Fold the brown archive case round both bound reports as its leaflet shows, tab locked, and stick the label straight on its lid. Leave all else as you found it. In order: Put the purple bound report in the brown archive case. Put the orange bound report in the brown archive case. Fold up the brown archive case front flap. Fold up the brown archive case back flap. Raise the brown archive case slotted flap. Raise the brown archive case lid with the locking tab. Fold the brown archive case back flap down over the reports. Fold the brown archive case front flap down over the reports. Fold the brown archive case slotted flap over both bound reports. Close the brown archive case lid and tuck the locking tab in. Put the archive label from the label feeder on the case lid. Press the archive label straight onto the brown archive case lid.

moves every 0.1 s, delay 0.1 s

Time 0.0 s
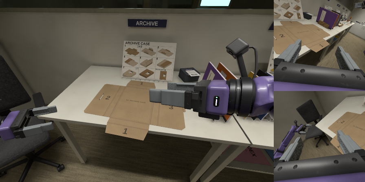C537 R513544308419529551558533574094e628559247 L421585323590514541542487410094e367596219 E499537

hold
E499509
E496529
E494549
E493555
E495541
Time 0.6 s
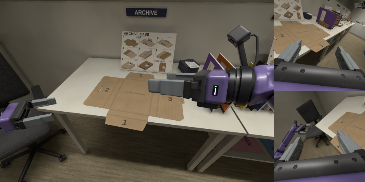C544 R512541310418529550557533575094e628557251 L419582323590514542544487411094e367594219 E498544

hold
hold
hold
hold
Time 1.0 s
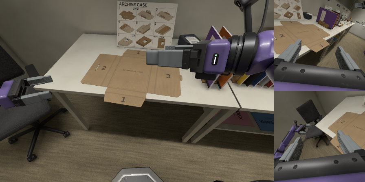C550 R511539311418529548556533576094e627554254 L418580324589514543545487412094e367591218 E498550

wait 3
R500497500 L500497500
R500493500e500493500 L500493500e500493500
R500486500e500486500 L500486500e500486500
R500480500e500480500 L500480500e500479500
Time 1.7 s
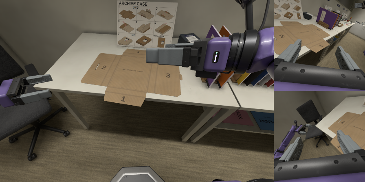C550 R510538311418529548556533576094e627554254 L418580324589514543545487412094e367591218 E498550

R500475500e500476500 L500475500e500476500
R500470500e499473501 L500470500e500474501
R500469500e499472500 L500470500e500473501
R500472500e500474500 L500472500e500474500
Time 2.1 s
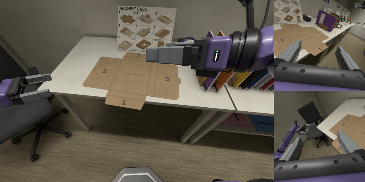C550 R510537311418529548556533576094e627553254 L418578324589514543545487412094e367591219 E498550

R501476500e500475499 L500476500e500475500
R500476500e500475500 L500476500e500475500
R500475500e500475500 L500475500e500475500
R500475500e500475500 L500475500e500475500
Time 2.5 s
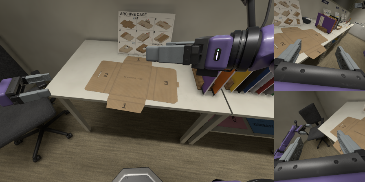C550 R510537311418529548556533576094e627553254 L418578324589514543545487412094e367591219 E498550

R500474500e500475500 L500474500e500475500
R500475500e500475500 L500475500e500475500
R500475500e500476500 L500475500e500476500
R500477500e500477500 L500477500e500477500
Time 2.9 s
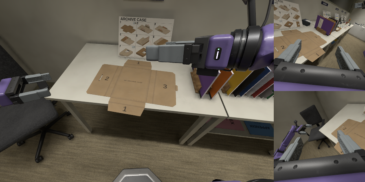C550 R510537311418529548556533576094e627553254 L418578324589514543545487412094e367591219 E498550

R500477500e500477500 L500477500e500477500
R500477500e500477500 L500477500e500477499
R500478500e500477500 L500478499e500477499
R500477500e500477500 L500477499e500477500
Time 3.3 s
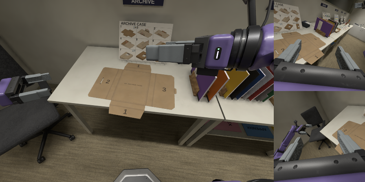C550 R510537312418529548556533576094e627553254 L418578324589514543545487412094e367591219 E498550

R500478499e501478500 L500478500e500478500
R500476499e500477500 L501476500e500476500
R501477500e500477500 L500477500e500477500
R501476500e500476500 L500476500e500476500
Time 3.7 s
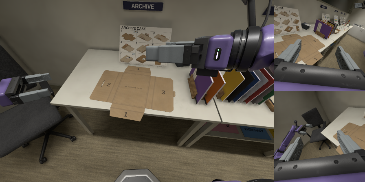C550 R510537311418529548556533576094e627553254 L418578324589514543545487412094e367591219 E498550

R500476500e500475500 L500476500e500475500
R500476500e500475500 L500476500e500475500
R500479500e501477499 L500479500e501476499
R500484500e501481499 L500484500e501480499
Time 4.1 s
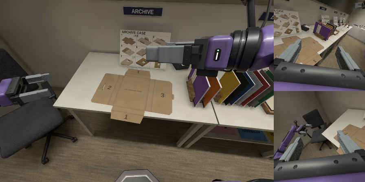C550 R510537311418529548556533576094e627554254 L418579324589514543545487412094e367591219 E498550

R500491500 L500491500e501488499
Le500495500
hold
hold
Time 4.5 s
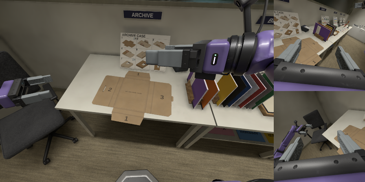C550 R510539311418529548556533576094e627554254 L418580324589514543545487412094e367591218 E498550

hold
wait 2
R500499499498500502500
R500497499493500506500
R499494498485500513500
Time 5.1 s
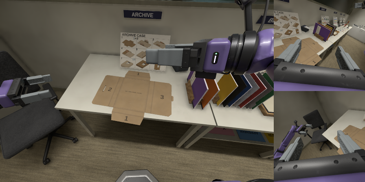C550 R510538311417529548556534576094e627554254 L418580324589514543545487412094e367591218 E498550

R500489498477500521500
R501483499468500529500
R505477502460500537500
R512470508452500544500
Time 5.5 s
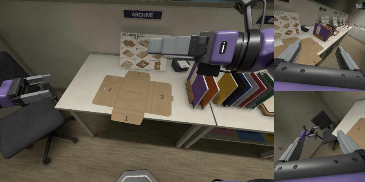C550 R510534311411519541542568560094e628558253 L418580324589514543545487412094e367591218 E498550

R521464517444500551500
R534460529437501558500
R550462543431502565500
R568470558426502571500
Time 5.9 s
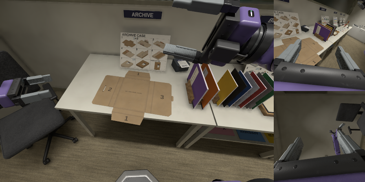C550 R518522317409487539486599499094e630565249 L418580324589514543545487412094e367591218 E498550

R586486571423503577500
R602509581421505583500
R615539583421508589500
R622573577421511594500e503521473
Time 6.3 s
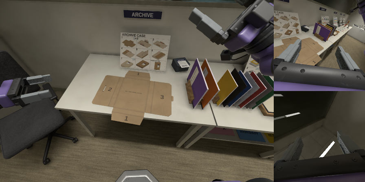C550 R548518342439462569422514439094e632573243 L418580324589514543545487412094e367591218 E498550

R621606561423516597500
R616631538426523598500
R612633512435532591500
R611613489448540574500e497512473
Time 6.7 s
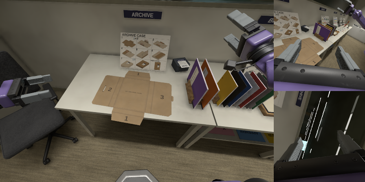C550 R590555361485500599475403497094e631580233 L418580324589514543545487412094e367591218 E498550

R609586471459544556500
R602566457466545545500
R589557447470543540500
R573551441473541538500
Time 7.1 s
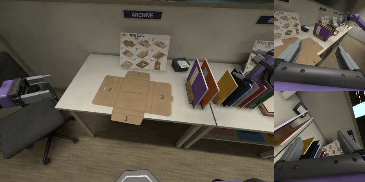C550 R627585352516550585553422535094e630584225 L418580324589514543545487412094e367591218 E498550

R557546438476538535500
R543539439479536533500e496506487
R531533442481532530500e496507488
R521527448484528527500e496507490
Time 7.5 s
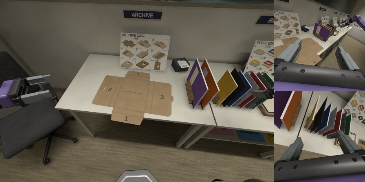C550 R646602330520579558591463518094e628586219 L418580324589514543545487412094e367591218 E498550

R513521455486524524500
R508515463489520520500
R504510471491516515500
R502506479494511511500 L500500500
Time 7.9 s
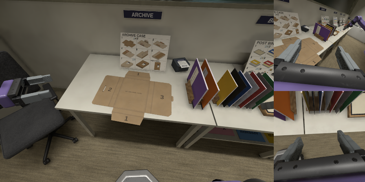C550 R650609315509591540600493494094e627587215 L418580324589514543545487412094e367591218 E498550

R501503488496506506500
R500501495498503503500
hold
R500500500
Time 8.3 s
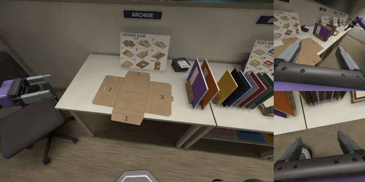C550 R650611311505593536599500486094e627587215 L418580324589514543545487412094e367591218 E498550

hold
hold
L500501525498494495500
L499502551496489489500
L501506570494484486500
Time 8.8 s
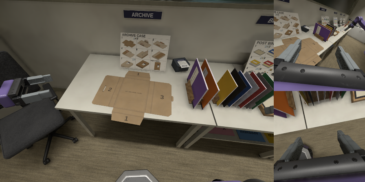C550 R650610311505593536599500486094e627587215 L418580328588512546547484413094e366589223 E498550

L504510575493482485500
L512515573490481487500
L520521567487481490500
L532527555485483495500
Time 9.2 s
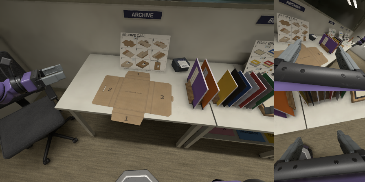C550 R650610311505593535599500486094e627587215 L421583353579502561558468426094e364572239 E498550

L545533542483485499500
L557535524482488504500
L563534508482490509500
L565531492484493513500
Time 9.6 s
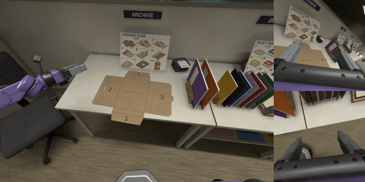C550 R650611311505593535599500486094e627587214 L436594366568515572569454444094e367562254 E498550

L565528481485495515500
L564525472486497517500
L561522466486498519500
L558518460487499522500
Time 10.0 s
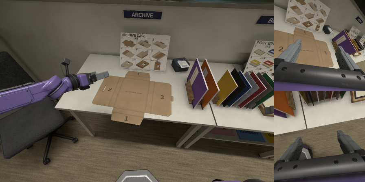C550 R650610311505593535599500486094e627587215 L459603360559539571580459456094e373554264 E498550

L555516456488500523500
L552513452489500525500
L548510449490500526500
L544505446490500527500e574436515
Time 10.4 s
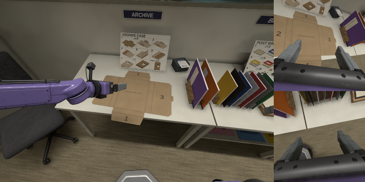C550 R650611311505593535599500486094e627587215 L478608345544563564589477461094e390536274 E498550

L539502447491500526500
L527500461494501519500
L513501479496501510500
L503501494
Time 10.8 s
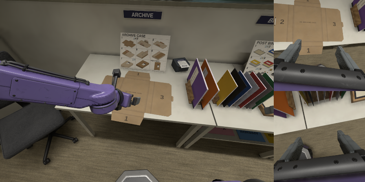C550 R650611311505593535599500486094e626587215 L490609329524578558592499462094e409521276 E498550

L499500500499500500500
L499500501
hold
B500500504
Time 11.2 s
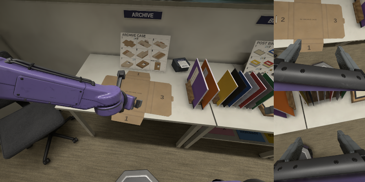C550 R650610311505593535599500486094e627587215 L491609328523579557592500462094e410521276 E498550

B500500511
B500500521
R498499501 B500500529
L498500500 B500500537
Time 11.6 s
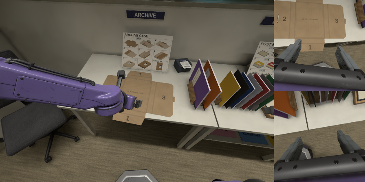C550 R650611311505593536599500486094e627587216 L490609328523579557592500462094e409521275 E498550

B500500544
R500500501 B500500551
R499500501 B500500557
B500500563
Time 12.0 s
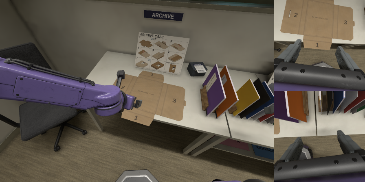C550 R650611311505593535599500486094e627587218 L490609328523579557592500462094e408521274 E498550

B500500568
L499500500 B500500573
R499499500500499500500 B500500577
B500500580
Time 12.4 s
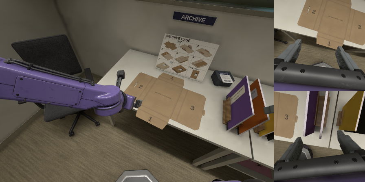C550 R650611311505593535599500486094e627587219 L490609328523579557592500462094e408521273 E498550

L499500500 B500500582
B500500584
R500500500 B500500585
B500500585
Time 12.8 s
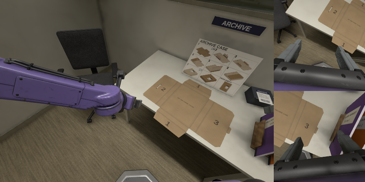C550 R650611311504593535599500487094e627587219 L490609328524579557592500462094e407521273 E498550

B500500584
B500500582
B500500579
B500500575
